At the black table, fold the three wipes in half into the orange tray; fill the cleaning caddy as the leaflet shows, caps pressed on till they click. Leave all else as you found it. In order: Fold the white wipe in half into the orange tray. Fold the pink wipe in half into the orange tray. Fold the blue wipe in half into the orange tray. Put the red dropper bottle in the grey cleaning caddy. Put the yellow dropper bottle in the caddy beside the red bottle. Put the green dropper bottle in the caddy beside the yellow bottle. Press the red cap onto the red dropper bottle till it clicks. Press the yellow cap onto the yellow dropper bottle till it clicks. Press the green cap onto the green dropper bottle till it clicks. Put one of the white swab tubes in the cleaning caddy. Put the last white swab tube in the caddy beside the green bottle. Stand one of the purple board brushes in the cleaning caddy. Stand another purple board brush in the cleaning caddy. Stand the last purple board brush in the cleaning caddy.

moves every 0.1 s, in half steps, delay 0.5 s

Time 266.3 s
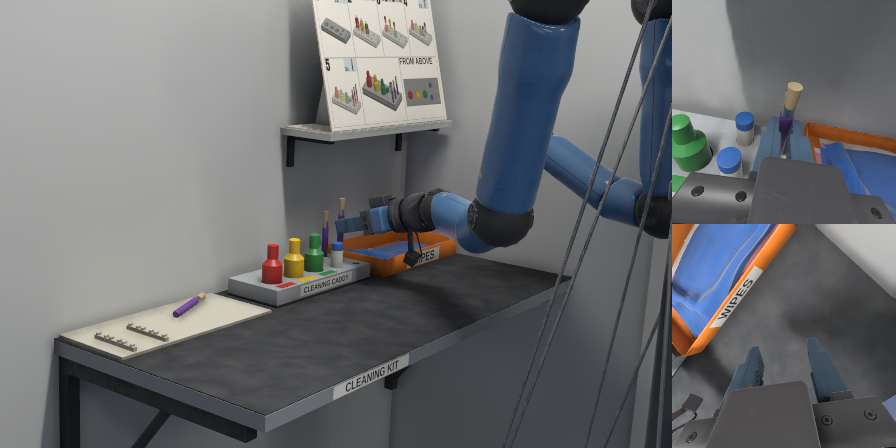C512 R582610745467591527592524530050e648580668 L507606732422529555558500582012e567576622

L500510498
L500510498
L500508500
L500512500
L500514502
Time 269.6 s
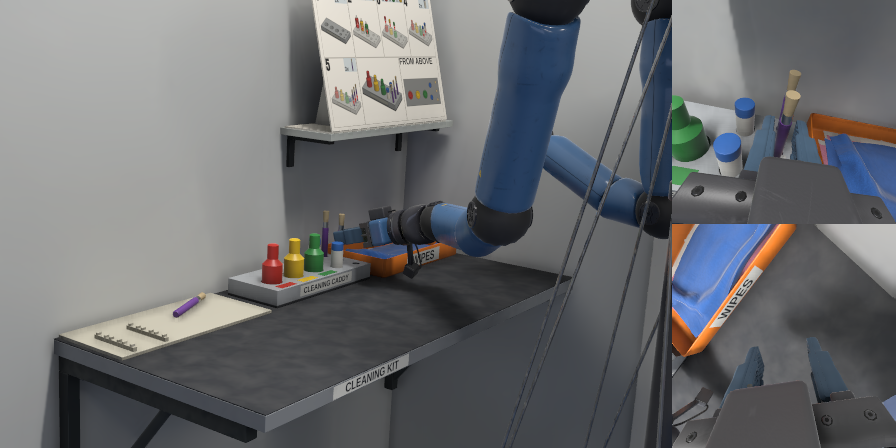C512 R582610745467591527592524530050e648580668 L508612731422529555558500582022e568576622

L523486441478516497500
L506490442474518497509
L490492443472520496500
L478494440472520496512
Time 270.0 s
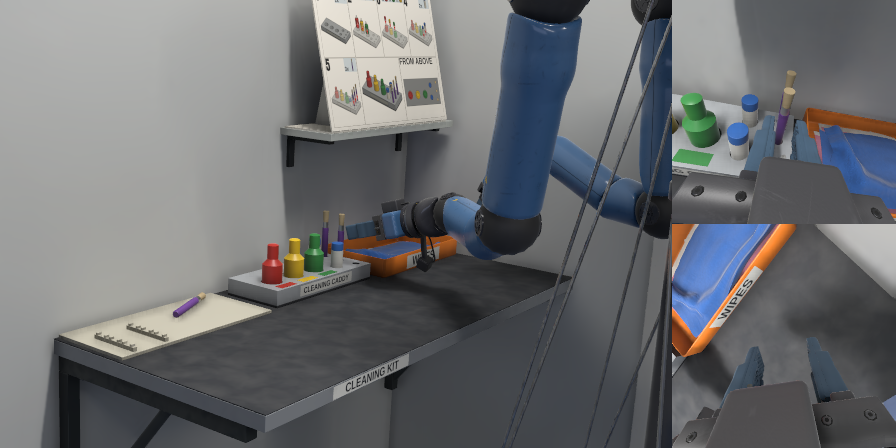C512 R582610745467591527592524530050e648580669 L516607725424532556560502580022e571579611

L469496436472520496500
L465496435470520496504
L463496435470520496500
L460498436472520496505
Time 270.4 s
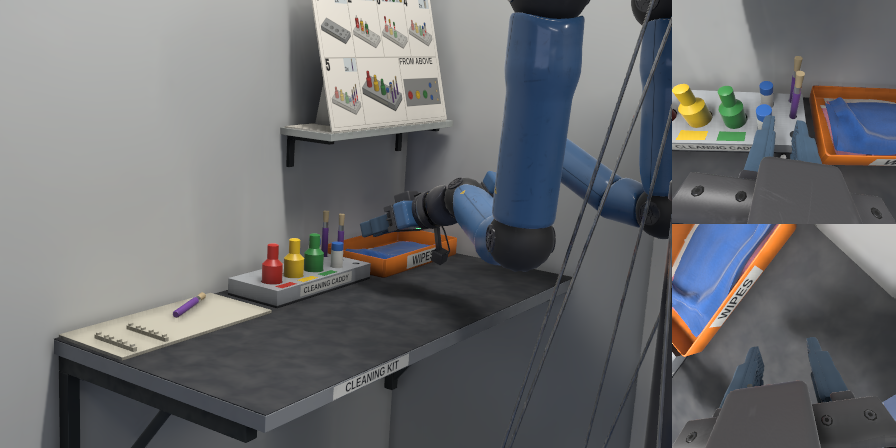C512 R582610745467591527592524530050e648580668 L520604711432544559570514570030e572580597

L459502440472522496500
L461504445470522496506
L460504447470520496500
L456504448470520496507
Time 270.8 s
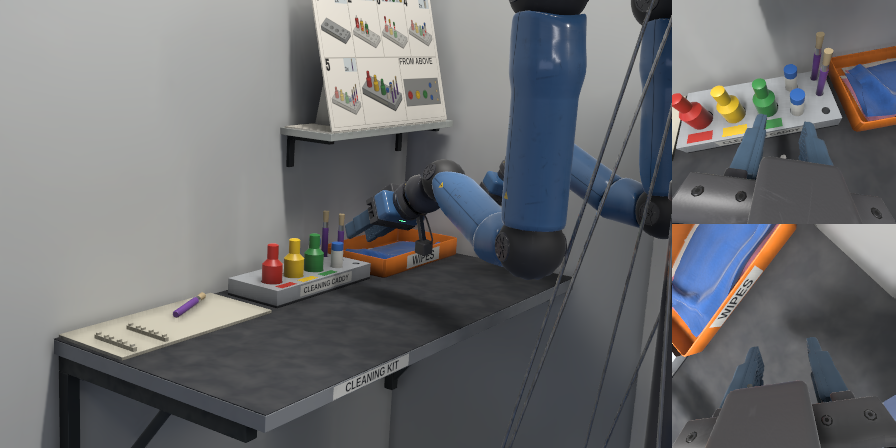C512 R582610745467591527592524530050e648580668 L513603697443559557580525554039e574580589

L453506449470520496500
L453504449470520496506
L451504451470520496500
L451504453472520496507
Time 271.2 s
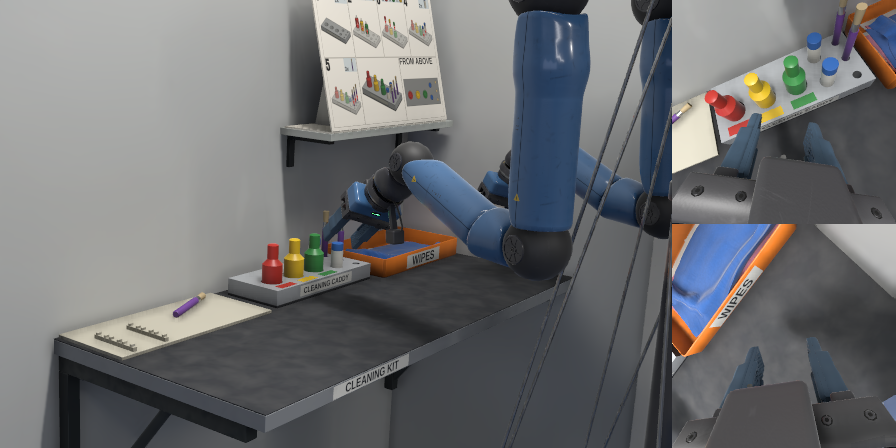C512 R582610745467591527592524530050e648580668 L504603684455573551589531534049e575580591

L450504455472520496500
L451504459470518496506
L451504461470518496500
L451502463470520496506
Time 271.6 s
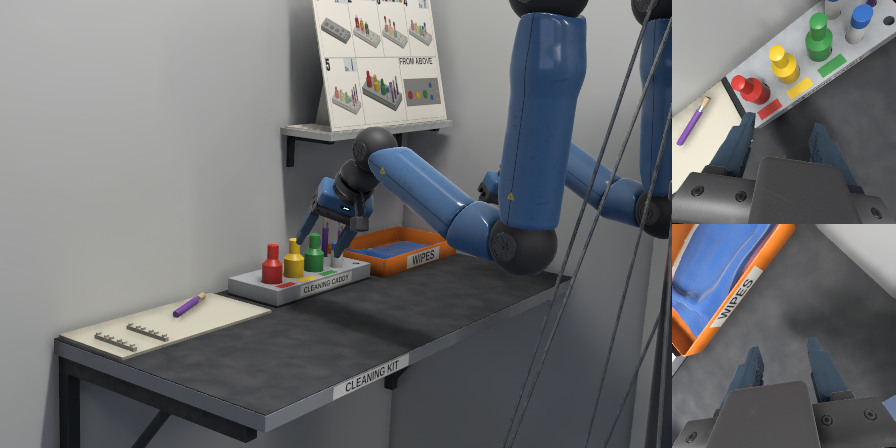C512 R582610745467591527592524530050e648580668 L494604673465585540594533511062e568580598

L452504467470520496500
L453504472470520496504
L449508479472520496500
L444514486472520496504
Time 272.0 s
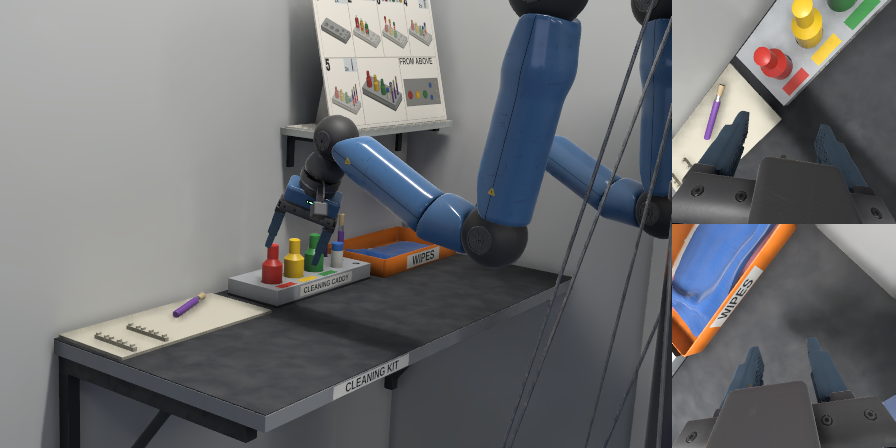C512 R582610745467591527592524530050e648580668 L483605663473593526595530490075e558579605

L440522492470520496500
L440526495472520496504
L441530498472520496500
L445536501472520496500
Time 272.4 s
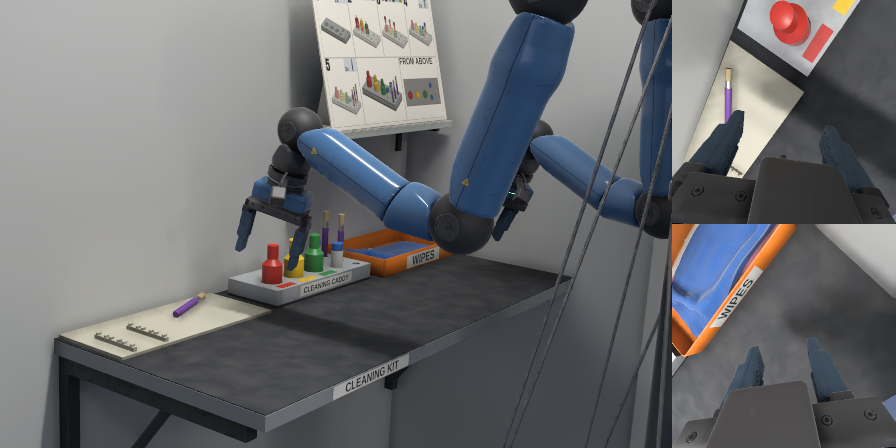C512 R582610745467591527592524530050e648580668 L472607656479598508592522468085e546575611

L456542503480514498500
L466548505488508499500
L478544506494506501500
L487534503498504502500
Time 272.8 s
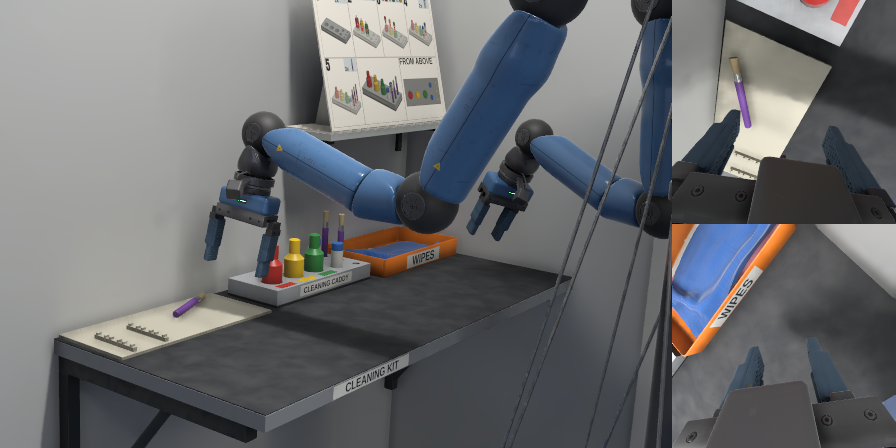C512 R582610745467591527592524530050e648580668 L458612654483598489586510451093e533568619

L494518501
hold
hold
L502500502
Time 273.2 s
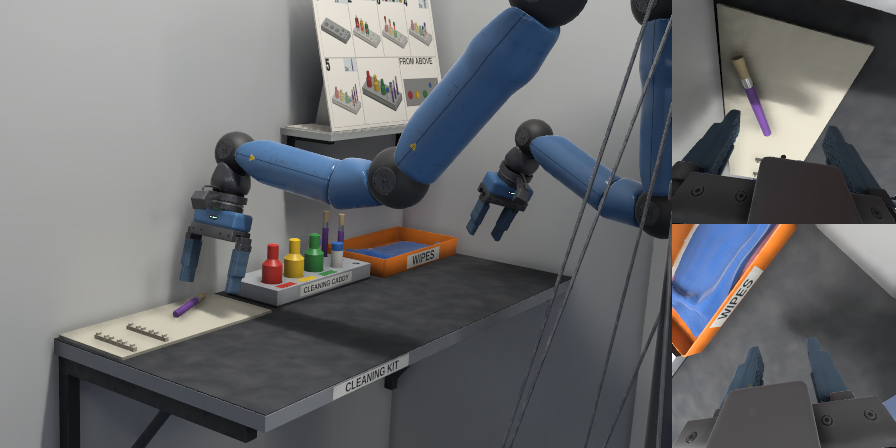C512 R582610745467591527592524530050e648580668 L449622655484596477581500442093e525561625

L502504502
L504506503
L504508503
L502508500
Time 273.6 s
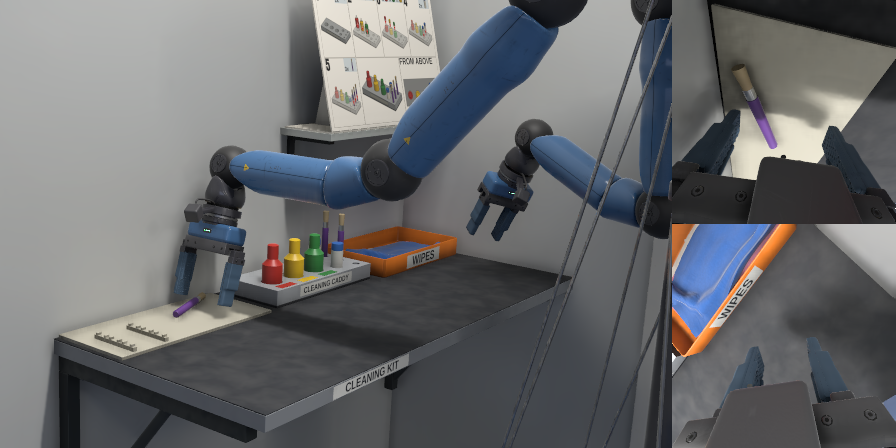C512 R582610745467591527592524530050e648580668 L448625655483596477580500441093e525560625

L500508500
L500508500
L500506500
L500506500
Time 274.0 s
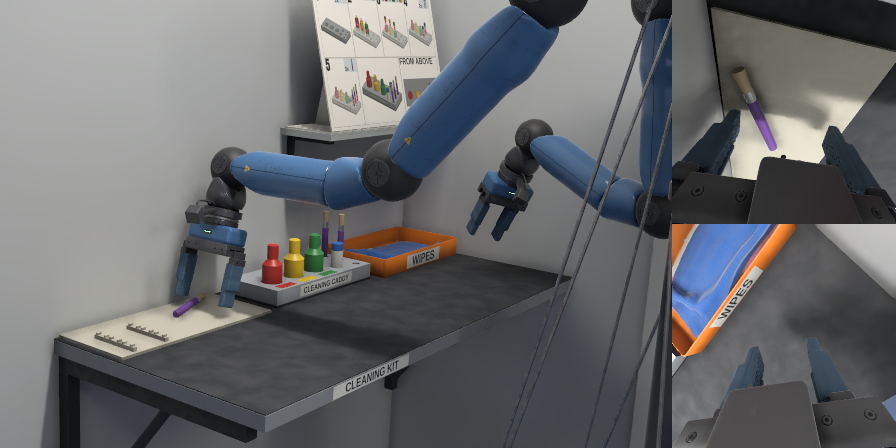C512 R582610745467591527592524530050e648580668 L448626656483596477580500441093e525561626

L500508500
L500508500
hold
hold
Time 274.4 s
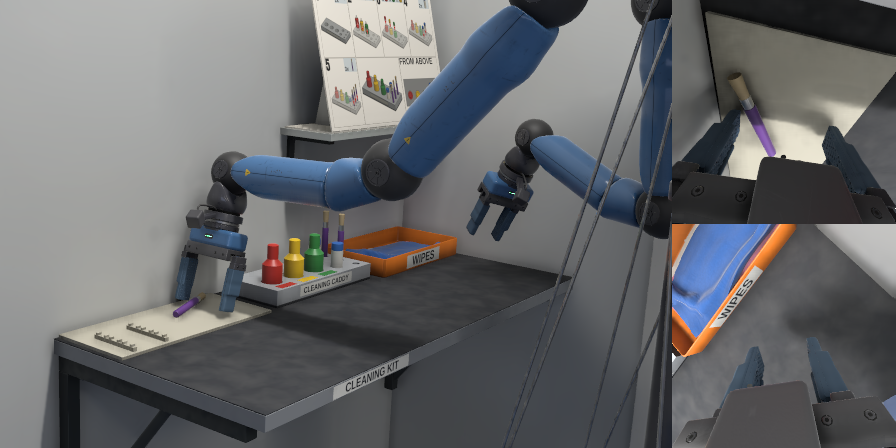C512 R582610745467591527592524530050e648580668 L449628656483596477580500441093e525560626

hold
L500504500498500500493
hold
hold
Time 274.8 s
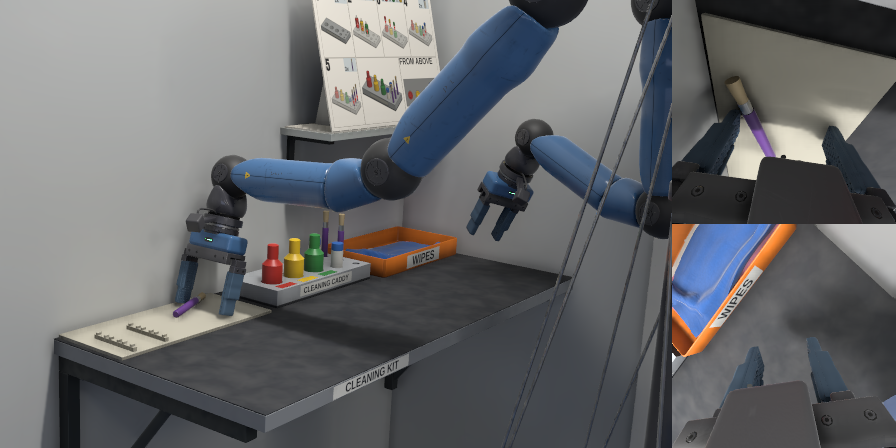C512 R582610745467591527592524530050e648580668 L449630656483596477580500441093e524560626

hold
hold
hold
L502504498500500498490
hold
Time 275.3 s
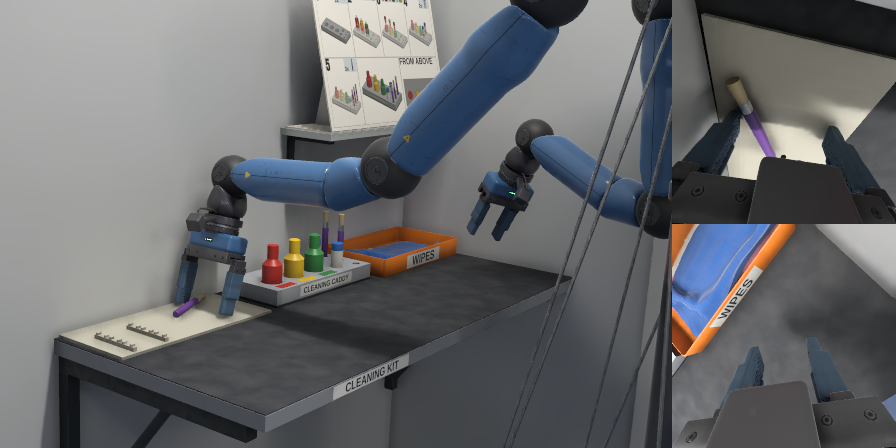C512 R582610745467591527592524530050e648580668 L449629656482596476580500441093e524560626

hold
hold
L502504498498500500490
hold
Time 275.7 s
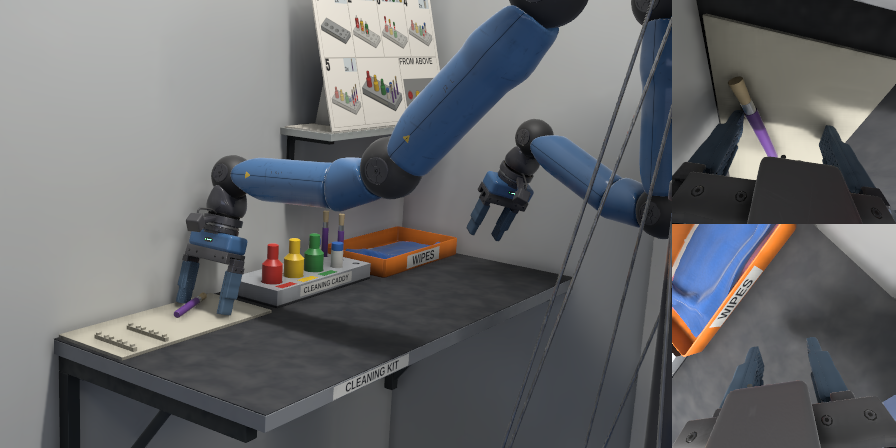C512 R582610745467591527592524530050e648580668 L448629656483596476580500441080e524560626

L500504498
hold
L500504498500500498490
hold
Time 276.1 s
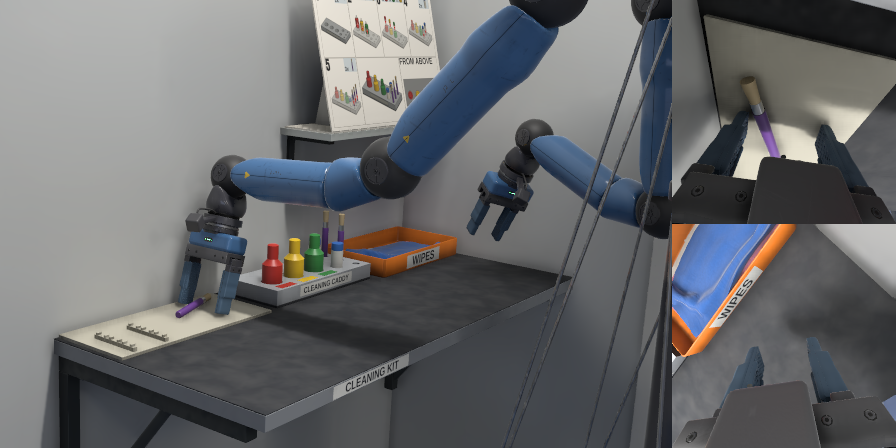C512 R582610745467591527592524530050e648580668 L448630656483596477580500441070e524560626

hold
hold
L503504496498500500489
hold
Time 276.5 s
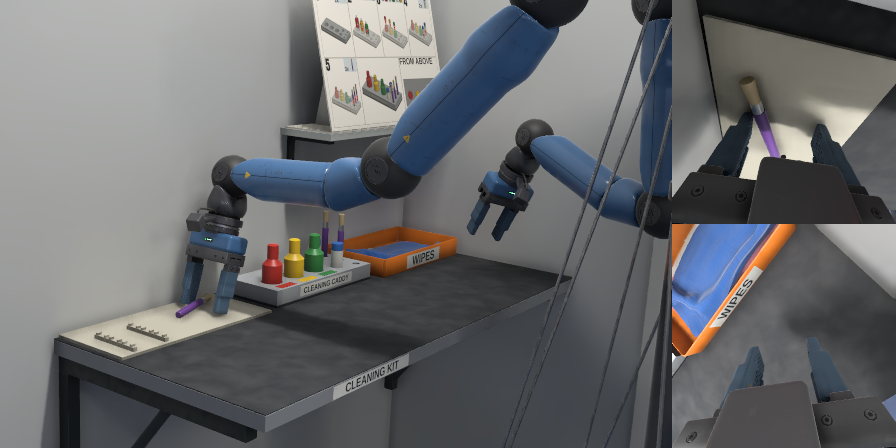C512 R582610745467591527592524530050e648580668 L448629656483596476580500441061e524560626

hold
hold
L500504498500500500490
hold
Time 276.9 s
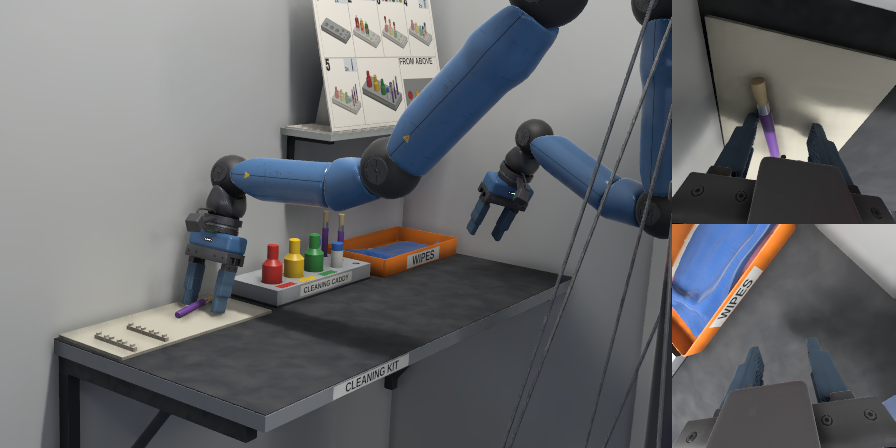C512 R582610745467591527592524530050e648580669 L448630656483596477580500441050e524560626

hold
hold
hold
L500504498500500500490
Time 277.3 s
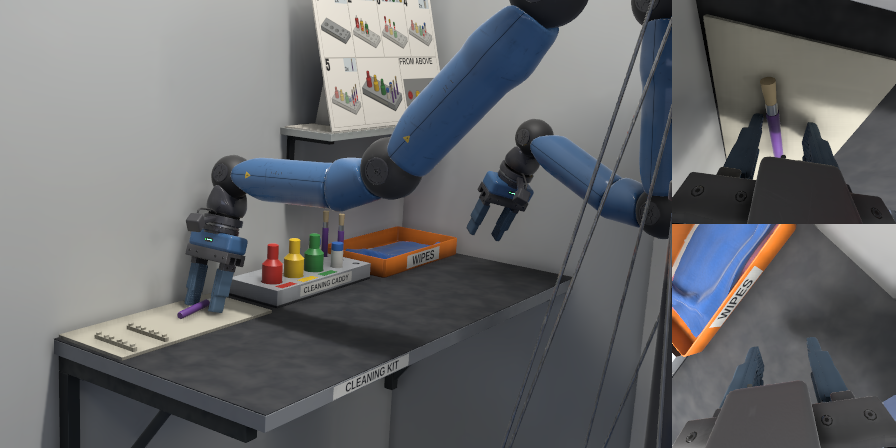C512 R582610745467591527592524530050e648580668 L448629656483596476580500441040e524560626

hold
hold
hold
L500504500498500500490
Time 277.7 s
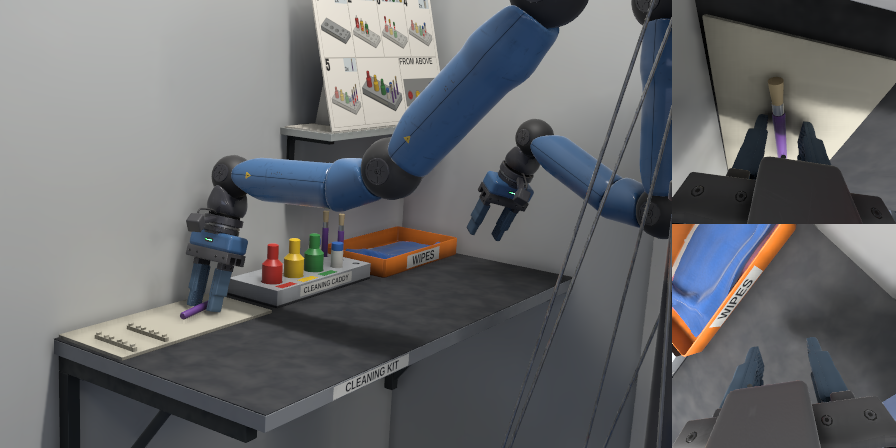C512 R582610745467591527592524530050e648580668 L449630656483596477580500441036e524560626

hold
hold
L500504498
hold
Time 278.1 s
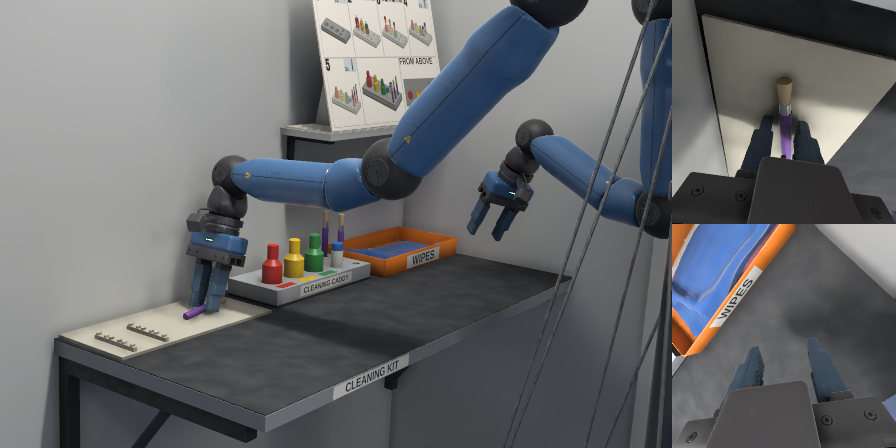C512 R582610745467591527592524530050e648580668 L449630656483596477580500441026e525560626

L500504498500500498484
hold
L500504498500500500500
hold
hold
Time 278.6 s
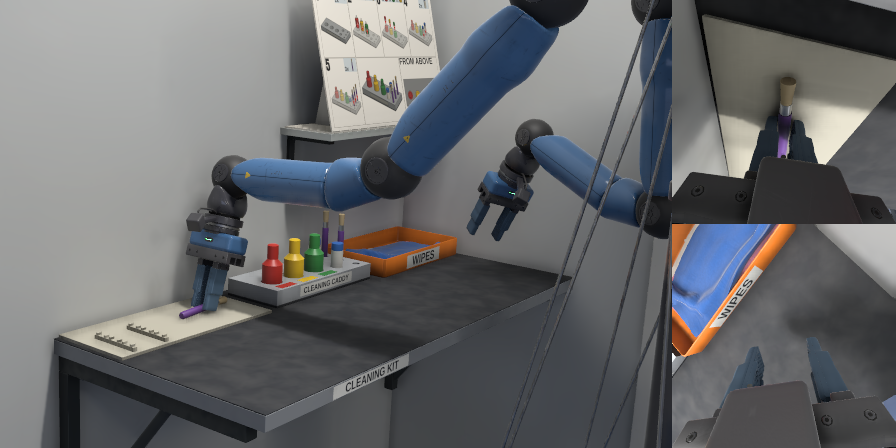C512 R582610745467591527592524530050e648580668 L449629656483596476580500441016e524560626

hold
hold
hold
hold
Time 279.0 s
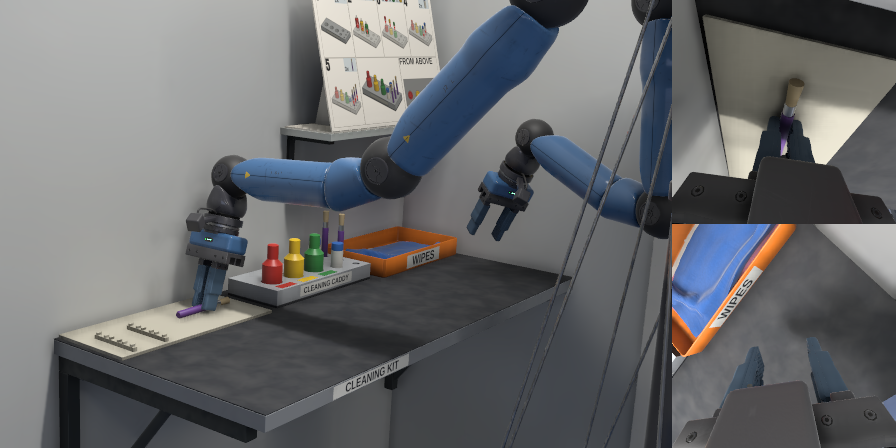C512 R582610745467591527592524530050e648580669 L449629656482596476580500441012e524560626

hold
L503492496502498498500
L508478493504496499500
L512464490508494502500
L521458488512492502500
L531458490518488504500
L539460492522484503500
L544466493522482503500
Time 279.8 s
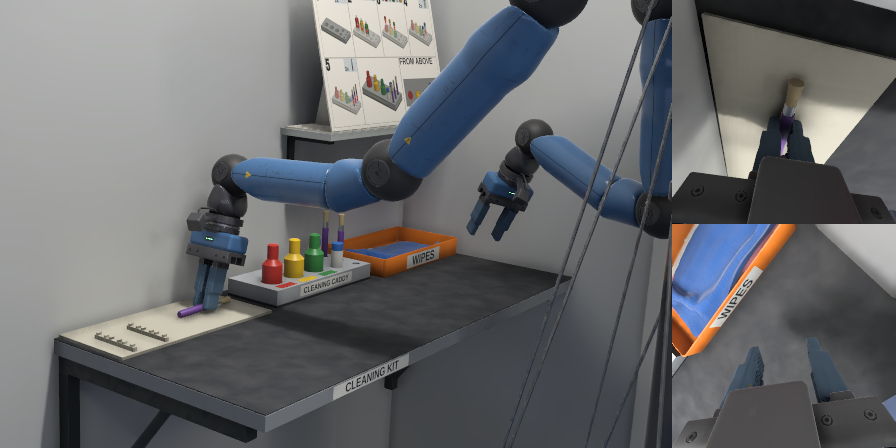C512 R582611745467591527592524530050e648580668 L449627655483596478581501442012e526561625

L548470496522482503500
L551474501524484503500
L552476505524484503500
L549482508522484501500
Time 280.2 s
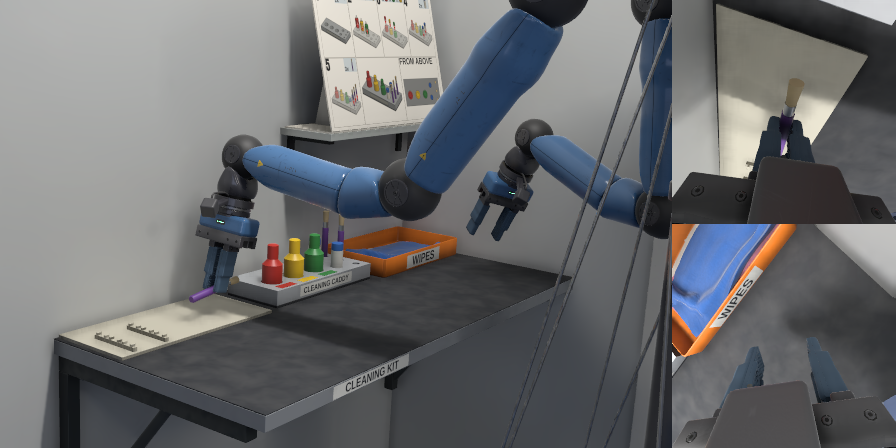C512 R582610745467591527592524530050e648580669 L456618653482598489586510450012e534569618

L545488511524484501500
L542492515524482503500
L541492517524482503500
L543494521524484503500
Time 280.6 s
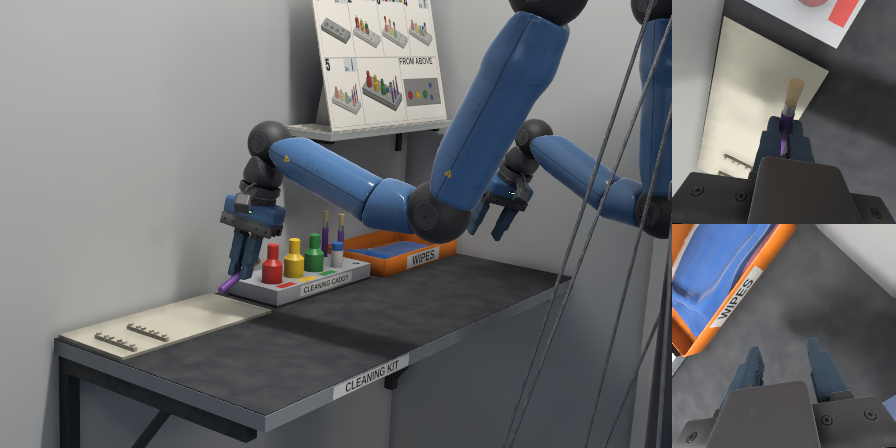C512 R582610745467591527592524530050e648580669 L467612653480598504591520464012e545575611

L546494526524484503500
L547494528523484505500
L547496530523484505500
L546496532524484503500
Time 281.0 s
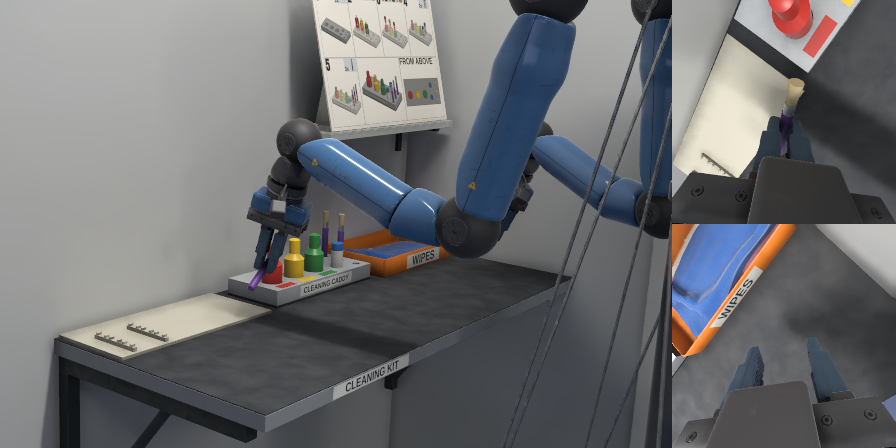C512 R582610745467591527592524530050e648580669 L477610656477595519594527481012e555578605

L546494534524484503500
L546494536524484503500
L543496538524484503500
L539496539524484503500
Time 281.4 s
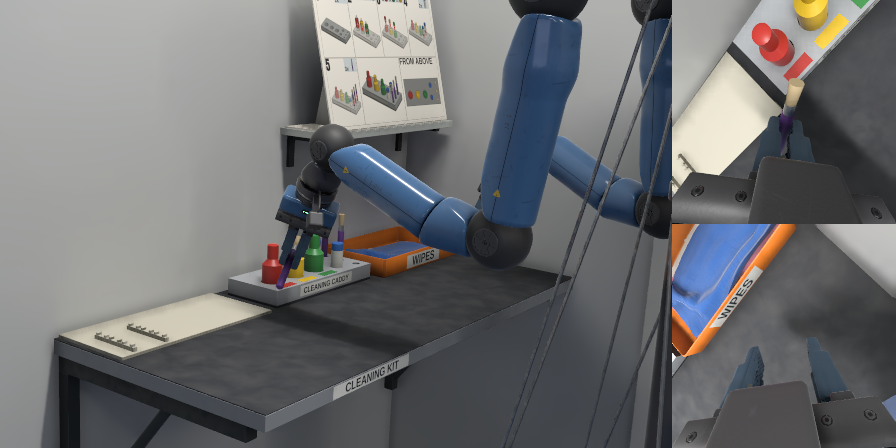C512 R582610745467591527592524530050e648580669 L487609662470590532595532499012e566580599

L536496540524484503500
L534496542524484503500
L532496543524484503500
L531498545523484505500
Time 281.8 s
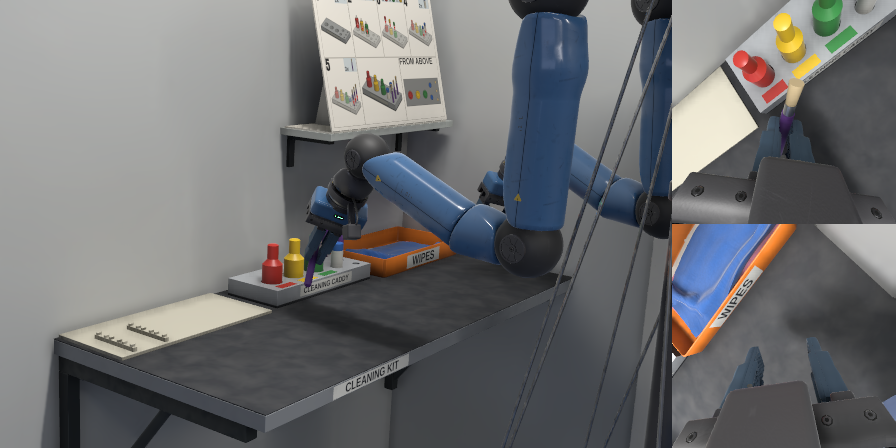C512 R582610745467591527592524530050e648580669 L497607670463582544593533517012e575580592

L531498545523484505500
L533498546524484503500
L533498546524484503500
L533498546526484503500
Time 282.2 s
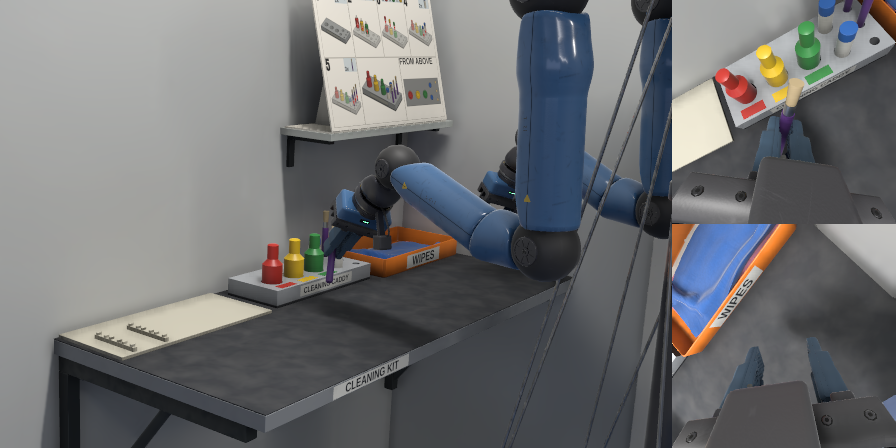C512 R582610745467591527592524530050e648580669 L505607680455572553589530535012e578580586

L531498545526484503500
L530498543524484503500
L530500543522484503500
L530500543524484503500
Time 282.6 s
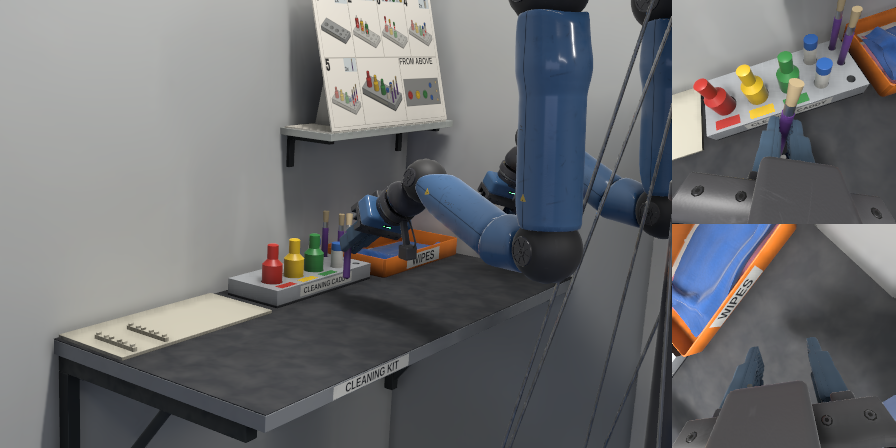C512 R582610745467591527592524530050e648580669 L512606690446561558582525551012e577580584

L528498543524484503500
L523498548522484503500
L513498554520486502500
L499500561518488502500
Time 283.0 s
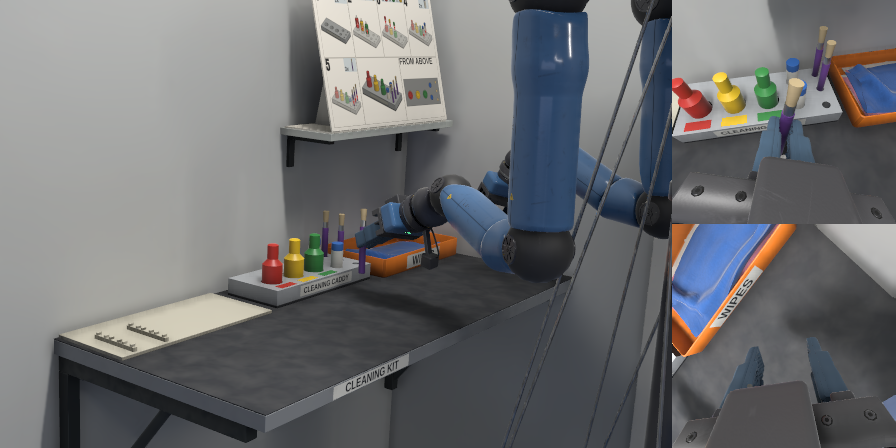C512 R582610745467591527592524530050e648580669 L519606700437548561574517565012e574580587

L485502560514490501500
L473504551510492500500
L467506542508496500500
L469506530
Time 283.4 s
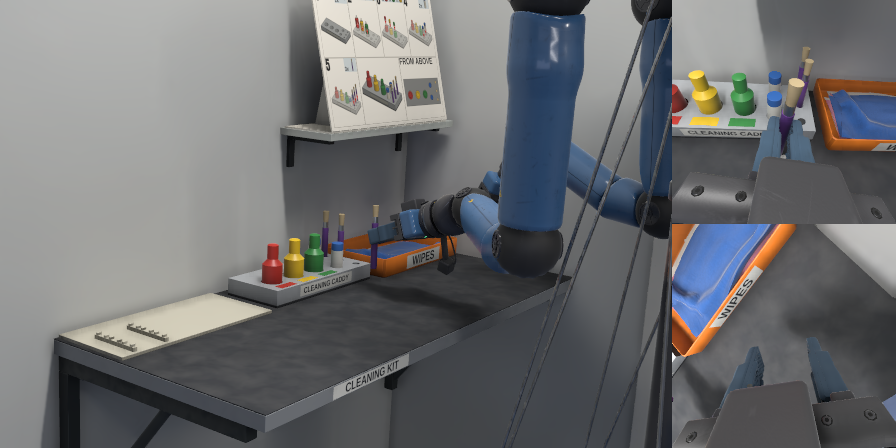C512 R582610745467591527592524530050e648580669 L524606711428536560566507575012e572581596

L475504519
L488502510
hold
hold
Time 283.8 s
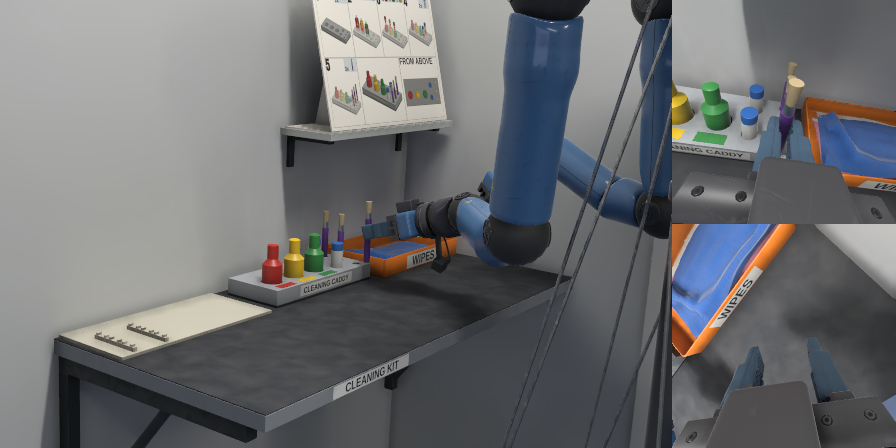C512 R582610745467591527592524530050e648580668 L519607723424530558561500579012e571579610

hold
L500502498
L502506498
L502510498
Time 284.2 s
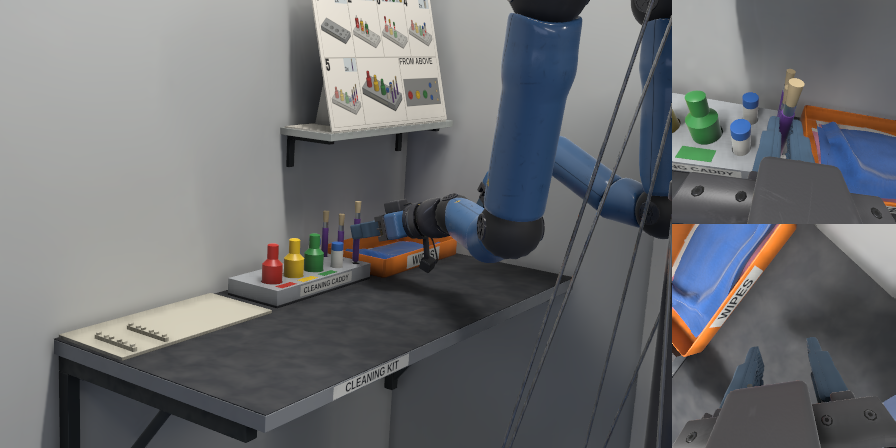C512 R582610745467591527592524530050e648580668 L515608726425530558561500579012e570579613

L500510500
L500510500500498500500
L500510500
L500510500
L500510500
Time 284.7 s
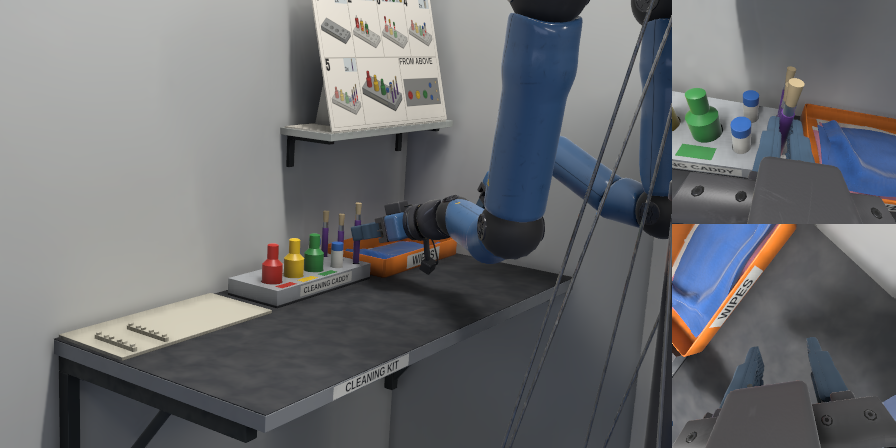C512 R582610745467591527592524530050e648580668 L516609725425530558561500579012e570579613

L500510500
L500510500
L500510500
L500512500
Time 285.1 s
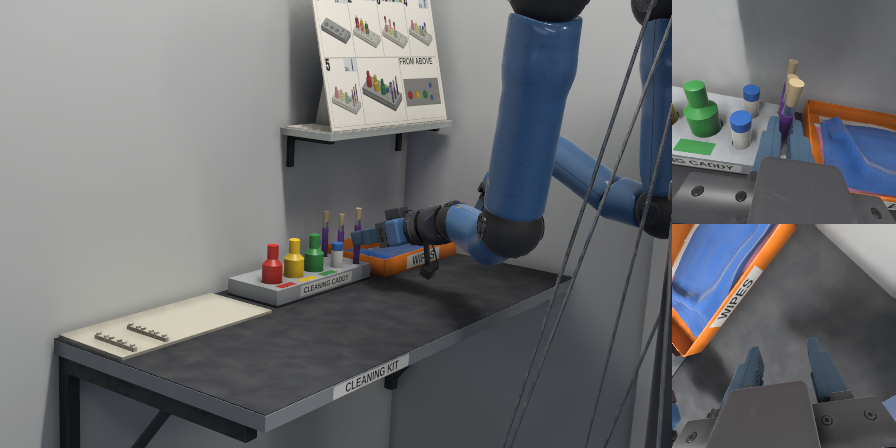C512 R582610745467591527592524530050e648580668 L516611726424530558560500580012e570578614

L500508500
hold
hold
L500500498500500500512
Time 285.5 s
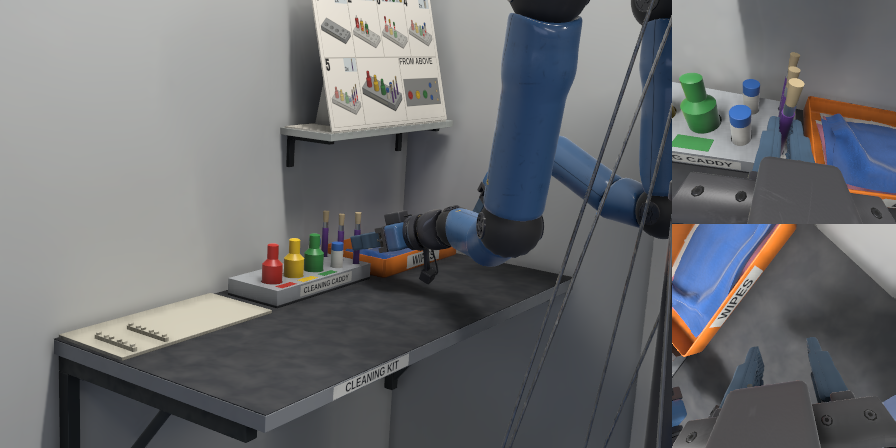C512 R582610745467591527592524530050e648580668 L516614726424530558560500580012e570578614

hold
L500500500
hold
L505496495
L517490487
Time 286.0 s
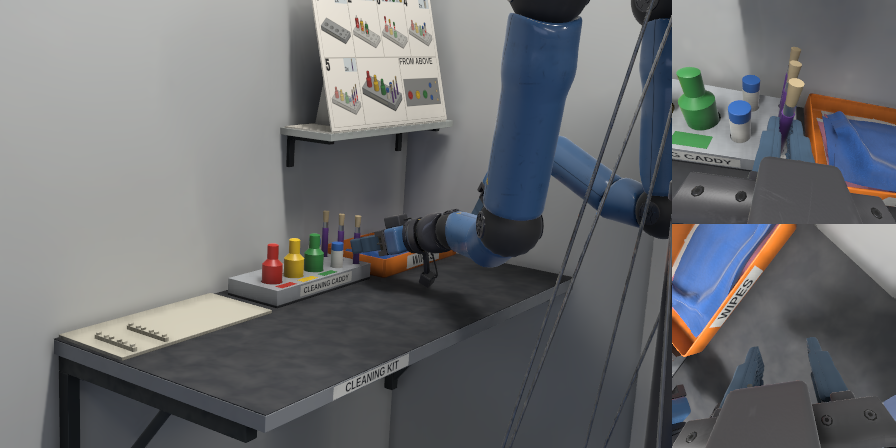C512 R582610745467591527592524530050e648580668 L516615726424530558560500580012e570578615

L529482480500500500503
L537476471498502498500
L535472458493502492509
L528470447490504488500
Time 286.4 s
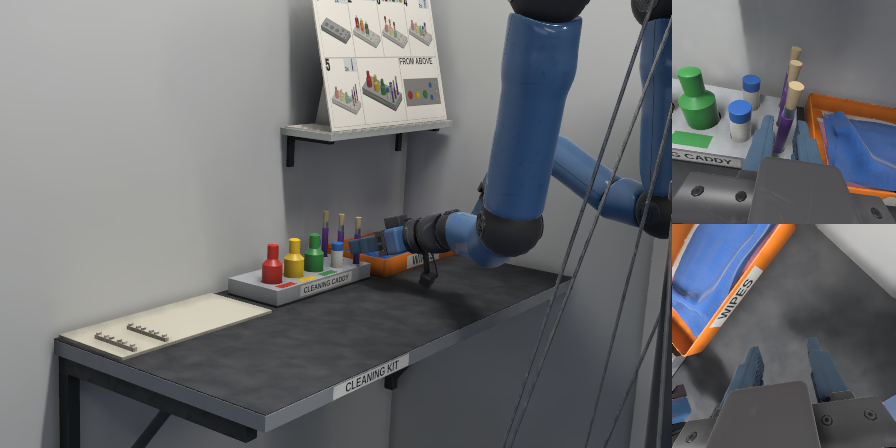C512 R582610745467591527592524530050e648580668 L516615725424530558560500580024e570578614

L517470438487504485509
L508472432485504483500
L500476431485502483508
L497478428484500480500
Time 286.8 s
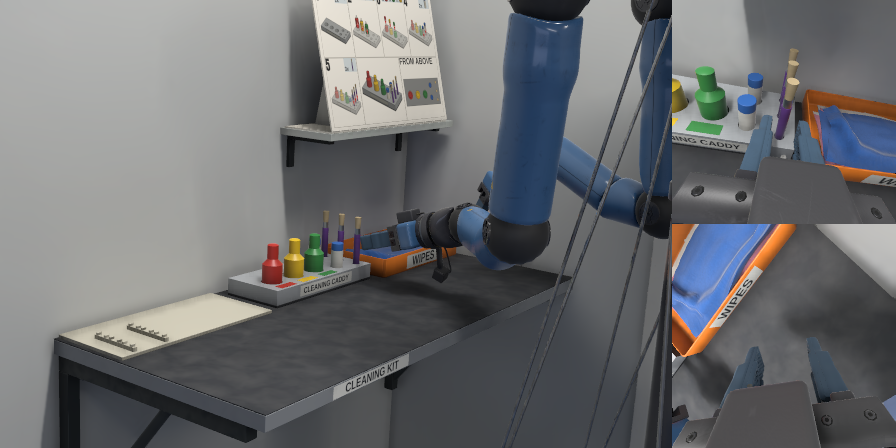C512 R582610745467591527592524530050e648580669 L523610718426533558561500579036e572580605

L495480427482500478508
L491482429482500480500
L486486432484500480506
L483488435486500481500
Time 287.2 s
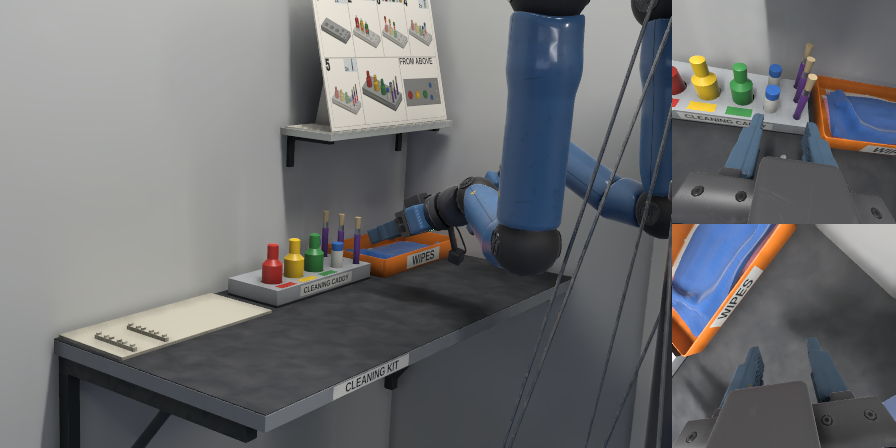C512 R582610745467591527592524530050e648580668 L526604704433548556564500577053e573580592

L483492443487498485503
L486494458490498490500
L491496474493500492500
L496498489496500497500
